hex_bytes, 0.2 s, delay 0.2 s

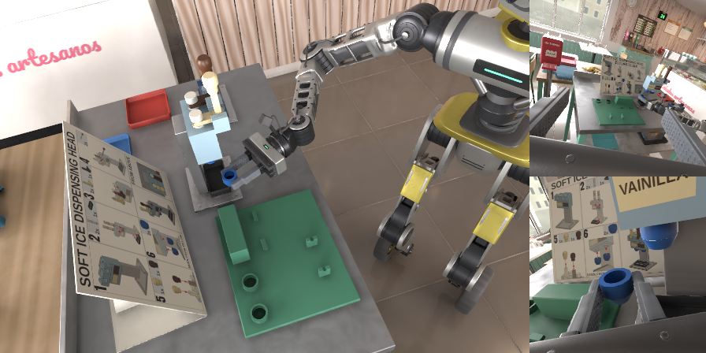R -158 741 596, -81 9 -57, -58 0 82, 34. L 517 438 274, -99 7 9, 8 -8 99, 110. Camera 833, -8 78 62, 99 11 0

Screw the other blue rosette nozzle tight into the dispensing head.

8B89C58406F57FC818FFF800800800800800800000
